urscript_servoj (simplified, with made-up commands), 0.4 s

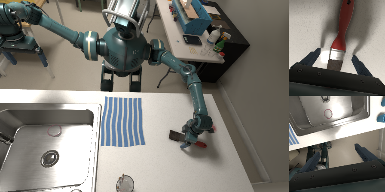R joints -4 125 32 85 -54 115 -165, 344 -424 242, 0 0 -100, 0 -100 0, 110. L joints 111 25 -125 38 -59 91 -105, 620 330 29, -1 1 -100, 93 -37 -2, 100. Torso joints 266. Base. Camera 849 -53 757, -55 20 -81, 8 98 19
right: servoj([-0.0785, 2.1743, 0.5637, 1.4903, -0.9428, 2.0002, -2.8796])
right: rq_move(0)
left: servoj([1.9415, 0.4379, -2.1874, 0.6591, -1.0242, 1.5911, -1.8285])
left: rq_move(23)
set_torso([0.266])
set_base([0.000, 0.000, 0.0000])

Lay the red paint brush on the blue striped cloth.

left: servoj([1.9228, 0.4518, -2.1879, 0.6821, -1.0294, 1.5571, -1.7907])
